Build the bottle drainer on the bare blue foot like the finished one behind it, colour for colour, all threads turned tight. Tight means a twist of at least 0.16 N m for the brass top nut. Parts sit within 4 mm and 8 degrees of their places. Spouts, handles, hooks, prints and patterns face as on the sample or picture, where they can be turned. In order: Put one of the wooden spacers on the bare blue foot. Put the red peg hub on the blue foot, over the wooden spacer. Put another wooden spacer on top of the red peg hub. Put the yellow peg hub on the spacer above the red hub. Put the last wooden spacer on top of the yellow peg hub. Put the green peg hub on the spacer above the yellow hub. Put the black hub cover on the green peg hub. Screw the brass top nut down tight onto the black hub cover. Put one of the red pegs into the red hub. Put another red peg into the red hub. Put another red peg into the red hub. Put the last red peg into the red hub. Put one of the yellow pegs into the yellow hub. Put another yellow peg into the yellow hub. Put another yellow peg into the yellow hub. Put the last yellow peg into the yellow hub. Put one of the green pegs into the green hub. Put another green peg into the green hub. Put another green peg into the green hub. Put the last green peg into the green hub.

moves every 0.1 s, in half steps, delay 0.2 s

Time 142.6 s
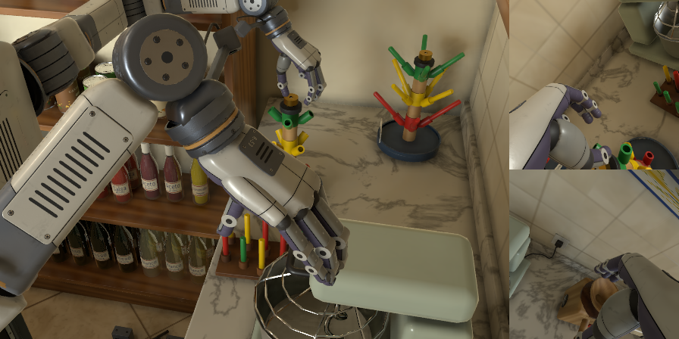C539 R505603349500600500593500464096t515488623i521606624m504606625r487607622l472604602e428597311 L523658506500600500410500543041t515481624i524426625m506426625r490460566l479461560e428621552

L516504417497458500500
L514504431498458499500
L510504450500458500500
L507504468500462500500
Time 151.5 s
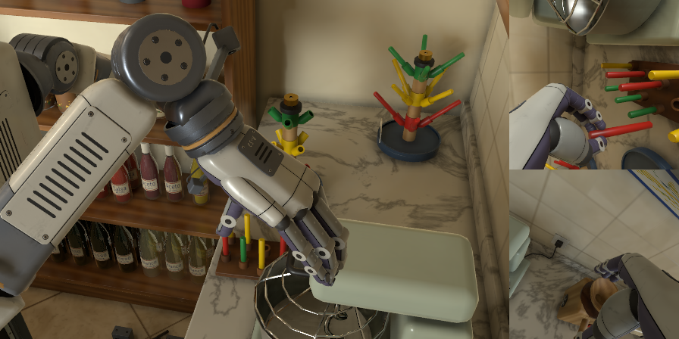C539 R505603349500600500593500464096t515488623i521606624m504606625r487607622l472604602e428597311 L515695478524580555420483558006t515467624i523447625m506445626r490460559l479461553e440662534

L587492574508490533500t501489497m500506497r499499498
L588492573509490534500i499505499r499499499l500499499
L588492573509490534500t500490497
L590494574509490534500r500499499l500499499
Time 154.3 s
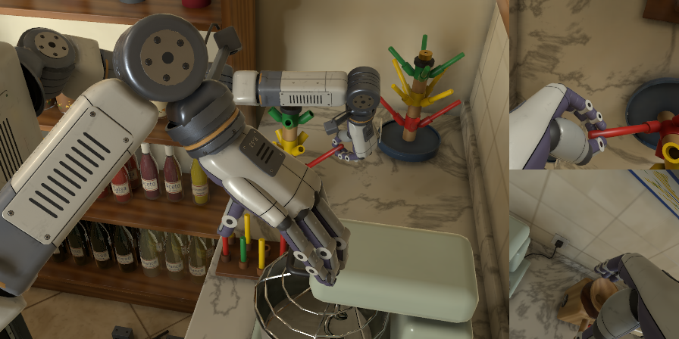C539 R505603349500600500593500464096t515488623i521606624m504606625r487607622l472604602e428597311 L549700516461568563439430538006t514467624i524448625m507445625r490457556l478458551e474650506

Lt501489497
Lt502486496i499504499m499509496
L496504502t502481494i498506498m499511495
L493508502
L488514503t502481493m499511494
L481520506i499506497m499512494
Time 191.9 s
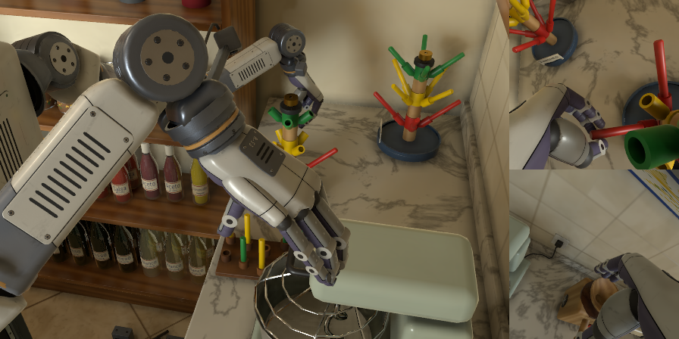C539 R505603349500600500593500464096t515488623i521606624m504606625r487607622l472604602e428597311 L526702550466593486408464484022t515474624i523438626m505437626r490458557l478459551e451670519

L534456478502506497500t500498500r500499505l500499504e531482488
L548458451506510495500r500501505l501501504
L560468425509514492500r500501505l501501504
L563482412513516490500
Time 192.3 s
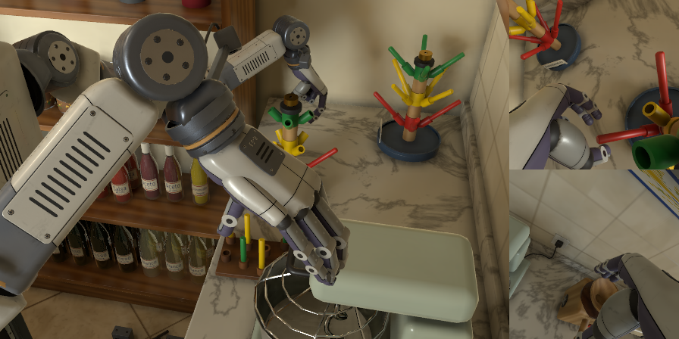C539 R505603349500600500593500464096t515488623i521606624m504606625r487607622l472604602e428597311 L531695548467594488407466486036t515479624i524428626m506428625r490459562l478460556e456667517

L565490406513518490500
L563492405513518490500
L563490405513518490500
L563492405513518490500
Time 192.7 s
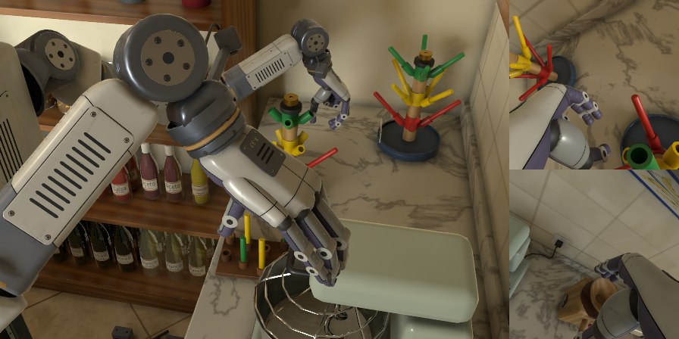C539 R505603349500600500593500464096t515488623i521606624m504606625r487607622l472604602e428597311 L544691531473596500404473494036t515479624i524428626m506428625r490460566l479461559e462667508

L563492405511518488500
L563492405511518488500
L563492405513518490500
L560492405513516490500
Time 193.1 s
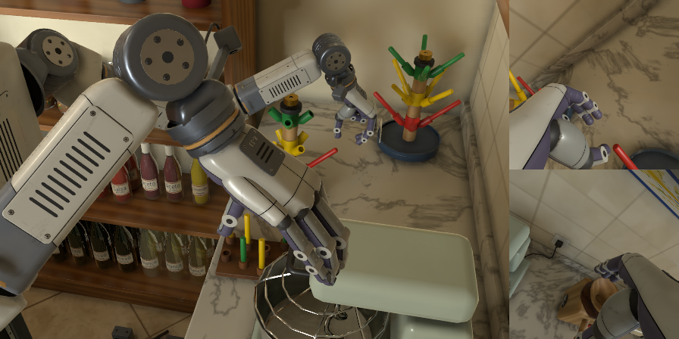C539 R505603349500600500593500464096t515488623i521606624m504606625r487607622l472604602e428597311 L557690512481597511402480504036t515479624i524428626m506428625r490460566l479461559e468666498

L548496401514518488500
L532498397515522486500
L497506396518526486500
L461512404519526484500
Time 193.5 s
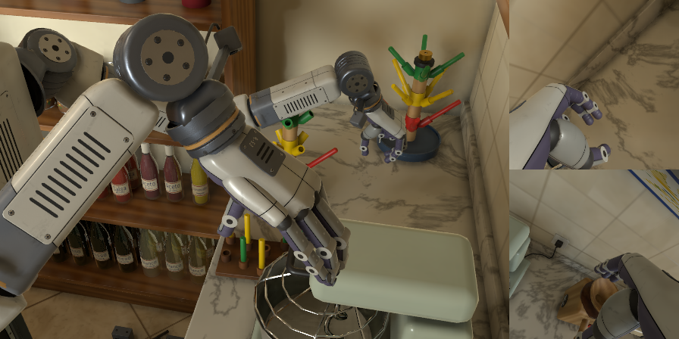C539 R505603349500600500593500464096t515488623i521606624m504606625r487607622l472604602e428597311 L569688492490597523402486515036t515479624i524428626m506428625r490460566l479461559e473665488

L427522421516524485500
L407524441514520488500
L396526455513518490500
L394526459513518490500
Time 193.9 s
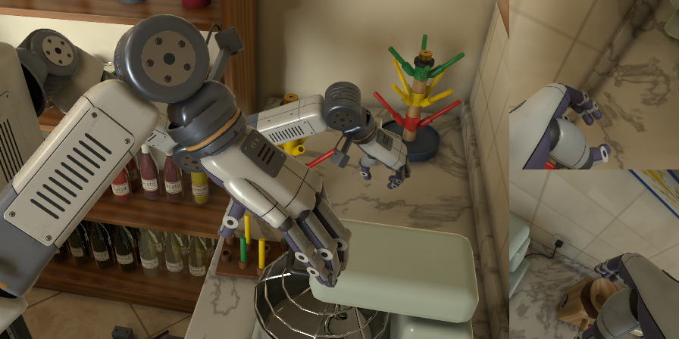C539 R505603348500600500593500464096t515488623i521606624m504606625r487607622l472604602e428597311 L560691474506593535405494531036t515479624i524428626m506428625r490460566l479461559e461678487

L394526461513518492500
L396526463513516492500
L394528461513516492500e413540517
L395526460512516491500
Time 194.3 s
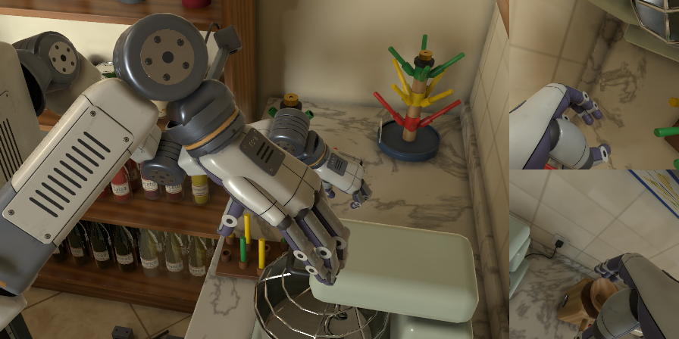C539 R505603349500600500593500464096t515488623i521606624m504606625r487607622l472604602e428597311 L539696466518589543410498543036t515479624i524428626m506428625r490460566l479461559e444689492

L395526460512518491500
L395526460513518492500
L399526462513516492500
L407524464512514491500
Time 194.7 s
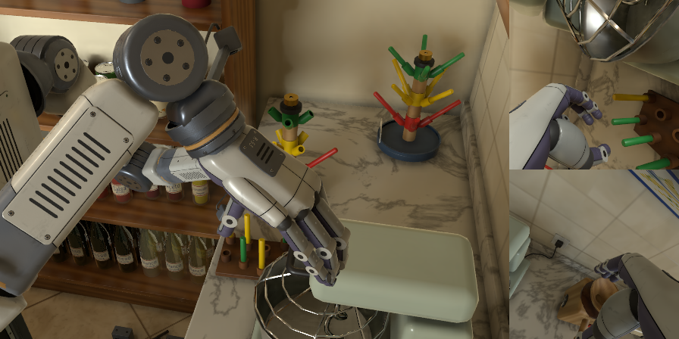C539 R505603349500600500593500464096t515488623i521606624m504606625r487607622l472604602e428597311 L518701457530583547415500553036t515479624i524428626m506428625r490460566l479461559e425695496

L423520470510512493500
L445514480506510495500
L473508490
L491504496
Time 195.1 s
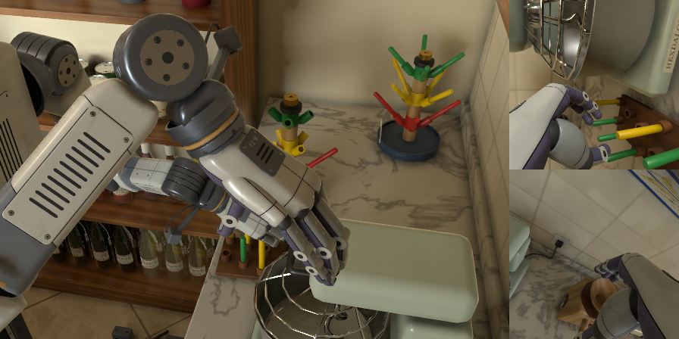C539 R505603349500600500593500464096t515488623i521606624m504606625r487607622l472604602e428597311 L500705451539577550421500561036t515479624i524428626m506428625r490460566l479461559e412697500

hold
hold
L507518508t500495500i500506500m500505500
L511536516502500501500
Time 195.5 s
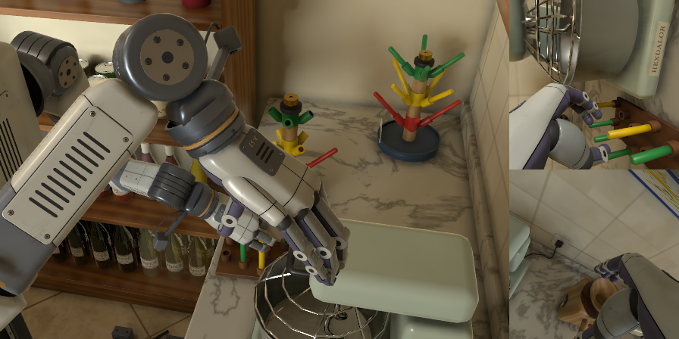C539 R505603349500600500593500464096t515488623i521606624m504606625r487607622l472604602e428597311 L498706450540577550422500563036t515479624i524428626m506428625r490460566l479461559e411697500

L513544517i500506500m500505500
L512538514t500496500i500505500m500505500
L507524510t500496500
L504512505t500496500
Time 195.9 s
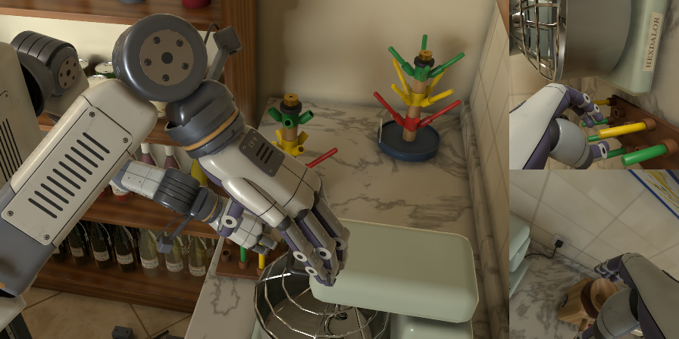C539 R505603349500600500593500464096t515488623i521606624m504606625r487607622l472604602e428597311 L500712452540577550422499562025t515474624i524434626m506434625r490460566l479461559e410696502

Lt500497499i500503499m500502499
Lt500493498i499504498m500504498r500500498l500499498
Lt500499500i499500500m501500500r499500500l500499500
Li500498501m500499501r500500501l500500501
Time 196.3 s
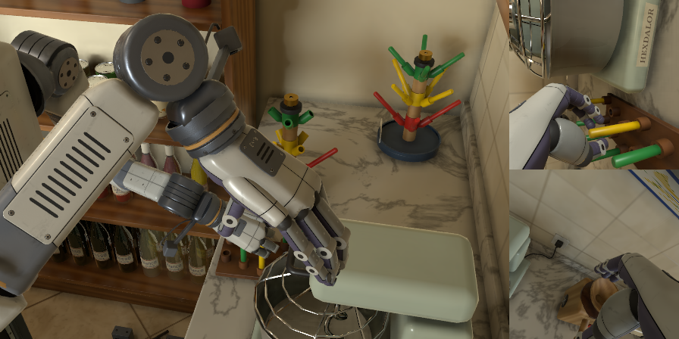C539 R505603349500600500593500464096t515488623i521606624m504606625r487607622l472604602e428597311 L501715453540577550422499563016t516469624i524438625m506437625r490460566l479461559e409696503

Lr500500501
hold
Lt500496501i500506500m500505500
hold
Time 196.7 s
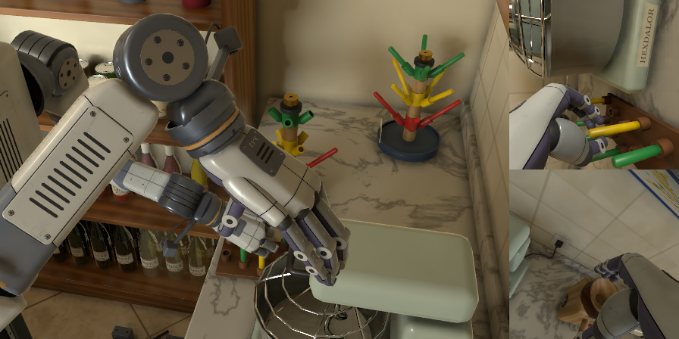C539 R505603349500600500593500464096t515488623i521606624m504606625r487607622l472604602e428597311 L501715453540577550422500563016t515469624i524437626m506437625r490460566l478461560e409696503

Lt500495500i500507500m500505500
Lt500496500i500505500m500505500
Lt500499499i500501499m500506500
Lt500494498i499504498m500502499l500500499
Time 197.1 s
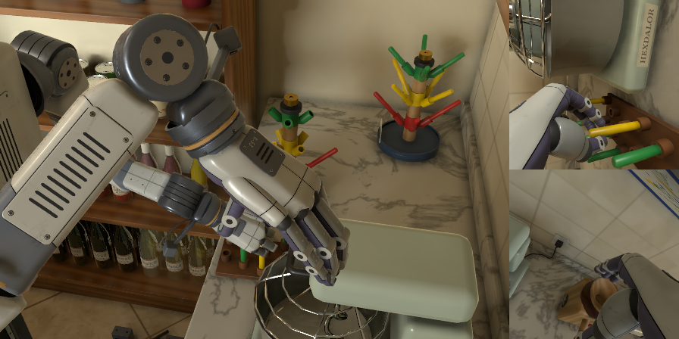C539 R505603349500600500593500464096t515488623i521606624m504606625r487607622l472604602e428597311 L501715453540577550422500563009t515466625i524442626m506442626r490460566l478461560e409696503

Lt501488496i499505498m500502498r500500498l501500498
Lr500500497l501500497
L500498500m500503498r500500497
L500478500r500500497l501500497
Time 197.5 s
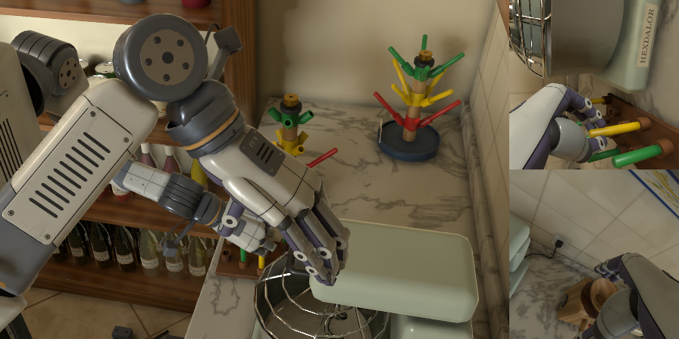C539 R505603349500600500593500464096t515488623i521606624m504606625r487607622l472604602e428597311 L501715453540577550422500563007t515465625i524444626m506443626r490460565l479461559e409696503

L500454500i499506498m499504498r500500497
L500426500
L502408504r500500497l500500498
L519402519498496506500l500500498
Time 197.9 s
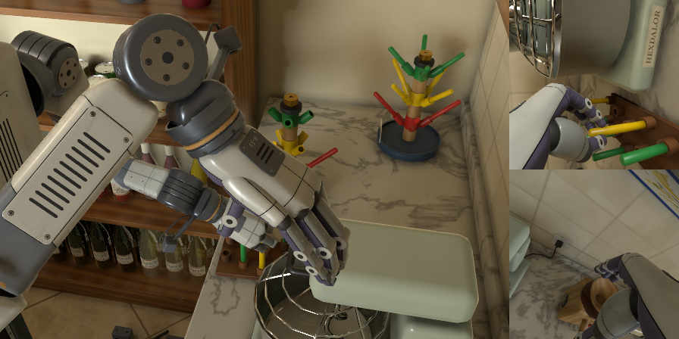C539 R505603349500600500593500464096t515488623i521606624m504606625r487607622l472604602e428597311 L501709453540577550422500563006t515465624i524444626m506443625r490460561l479461555e412696502

L537410537496494512500i498506498m500505498r500499497l500499498
L559434561493490517500t501489497l500499498
L575460578491486523500t502488496m500505497r500499498
L582476588489484524500t502487496i498507497r500499498l500499499
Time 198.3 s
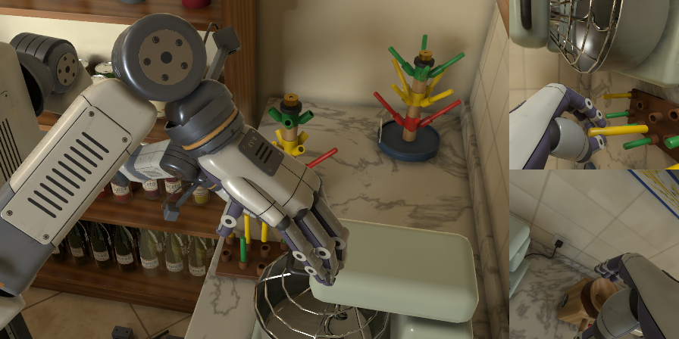C539 R505603349500600500593500464096t515488623i521606624m504606625r487607622l472604602e428597311 L506690458535580550421497561006t515465624i524444626m506443625r490460558l479460553e427694500

L583478589489484524500l500499499
L579480591489486524500r499499499
L577480592489486524500
L570480594489486524500
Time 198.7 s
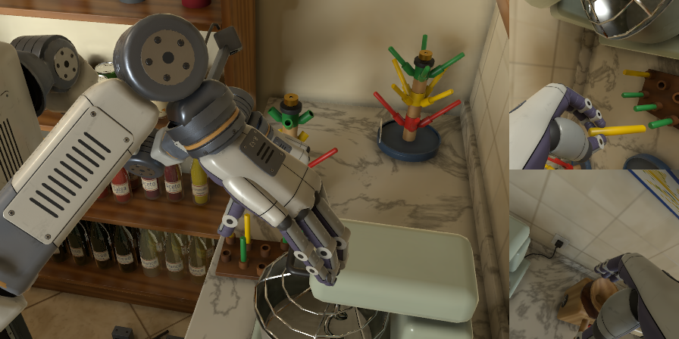C539 R505603349500600500593500464096t515488623i521606624m504606625r487607622l472604602e428597311 L521685476515588546416487552006t515464624i524444626m506443625r490459556l478459551e443687502

L565480598489484524500r500498499l500499500
L559480606489484524500
L554480609491484523500
L545480611492486524500
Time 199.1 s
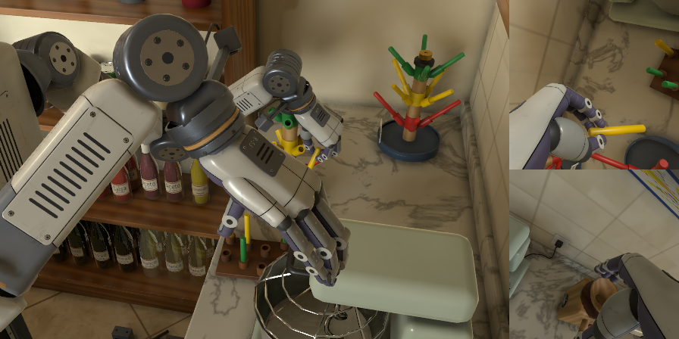C539 R505603349500600500593500464096t515488623i521606624m504606625r487607622l472604602e428597311 L535681495494592539414475545006t515464624i524444626m506443625r490457556l478458551e456675505

L540482611492486524500
L536482613491486523500
L532484611491486523500
L527486592493488520500
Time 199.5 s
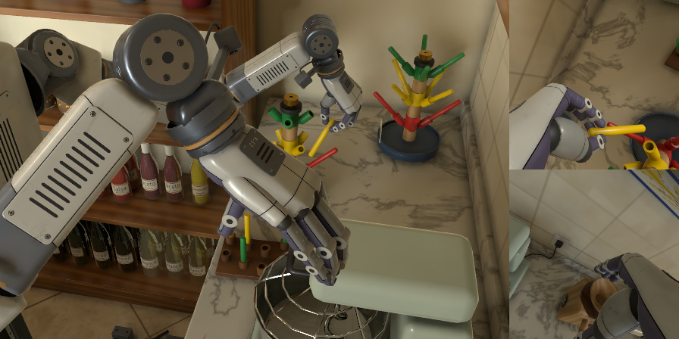C539 R505603349500600500593500464096t515488623i521606624m504606625r487607622l472604602e428597311 L543677518473591531415462538006t515464624i524444626m506443625r490457556l478458551e467659511

L521490573495490514500
L519492559496492512500
L510498550497494510500
L496510532498496509500
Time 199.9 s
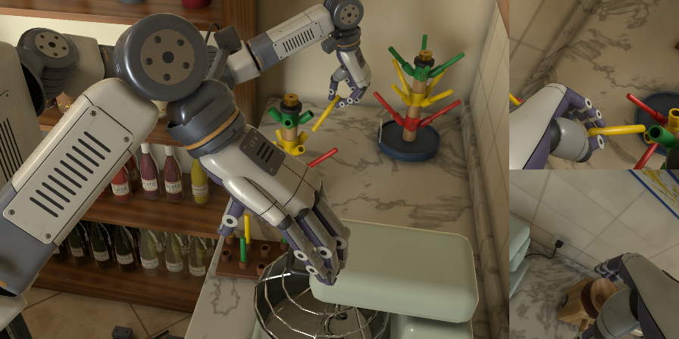C539 R505603349500600500593500464096t515488623i521606624m504606625r487607622l472604602e428597311 L548674536459589523418454534006t515464624i524444626m506443625r490457556l478458551e476639512

L490520517499496504500
L492516507500498503500
hold
hold
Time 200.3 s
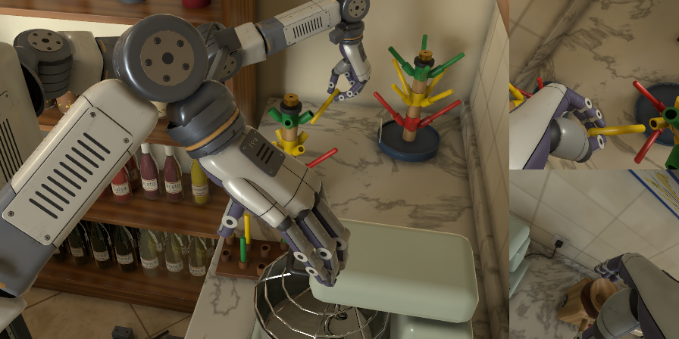C539 R505603349500600500593500464096t515488623i521606624m504606625r487607622l472604602e428597311 L547676541454586519420450532006t515464624i524444626m506443625r490457556l478458551e477634512

hold
hold
L495508494497498500500
L490516487496496499500
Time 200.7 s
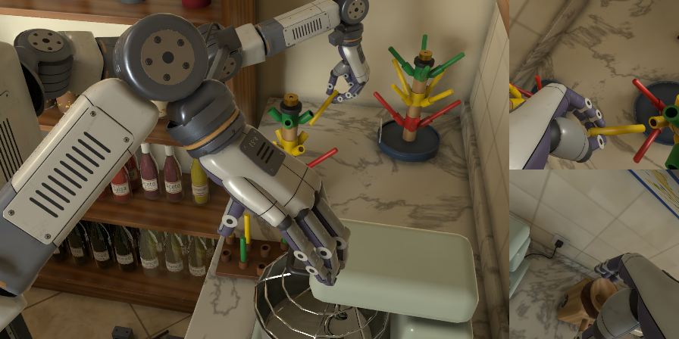C539 R505603349500600500593500464096t515488623i521606624m504606625r487607622l472604602e428597311 L547676541453586520420449532006t515464624i524444626m506443625r490457556l478458551e477634512

L490516487496496499500
L493510492
L494506495497498500500
L494506495
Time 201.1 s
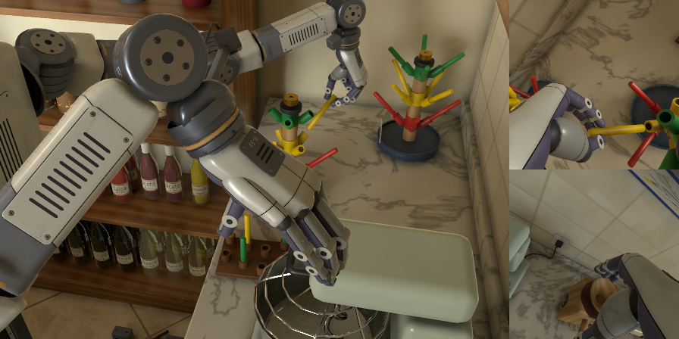C539 R505603349500600500593500464096t515488623i521606624m504606625r487607622l472604602e428597311 L545679539453587517419450531006t515464624i524444626m506443625r490457556l478458551e475640513

L494508495
L494508495
L491510496
L491510496
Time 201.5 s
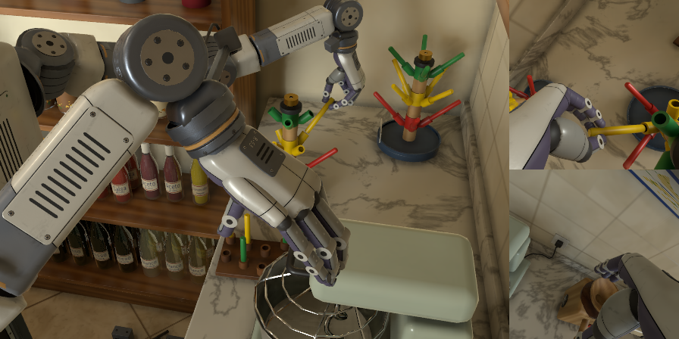C539 R505603349500600500593500464096t515488623i521606624m504606625r487607622l472604602e428597311 L544680538453587516419451531006t515464624i524444626m506443625r490457556l478458551e474643513

hold
hold
hold
L497506498t503482494i498510497m500507497
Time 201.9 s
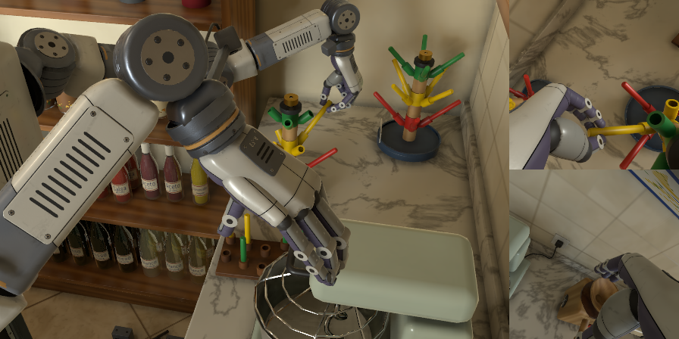C539 R505603349500600500593500464096t515488623i521606624m504606625r487607622l472604602e428597311 L543682538453587516419451531006t515464624i524444625m506443625r490457556l478458551e473645514

L495508496t503480493i498511496m500508497
L490514493
L484518491m499509496
L478524489
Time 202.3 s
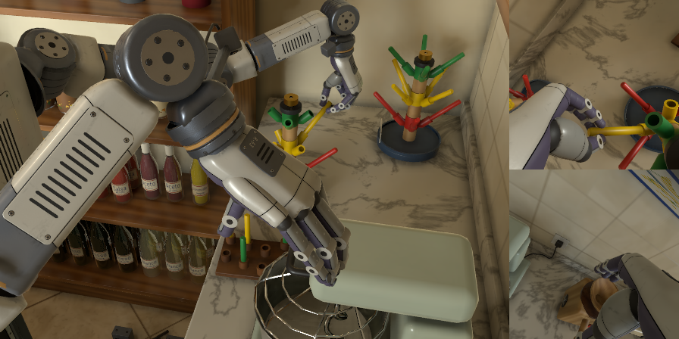C539 R505603349500600500593500464096t515488623i521606624m504606625r487607622l472604602e428597311 L542682537454587516419451531005t514464624i524444626m507443625r490457556l478458551e472646514

L477526488
L484520491
Lt505480492
L498504499
